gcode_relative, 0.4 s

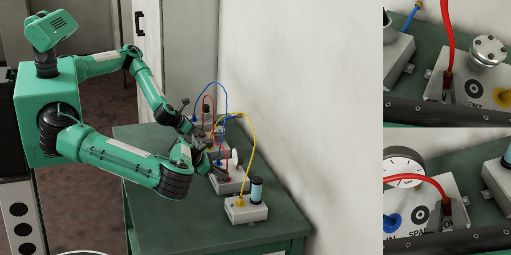R 642 -168 70, 79 -11 -61, -13 -99 0, 15. L 644 180 70, 80 12 -59, 15 -99 0, 14. Base. Camera 150 -1611 1103, 21 85 -48, 97 -25 0

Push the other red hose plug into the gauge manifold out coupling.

T1 G91 G1 X-0.2 Y-0.1 Z-1.0 A0.0 B0.0 C0.0 S0.0
T2 G91 G1 X-0.1 Y-0.2 Z-0.9 A0.0 B0.0 C0.0 S0.2
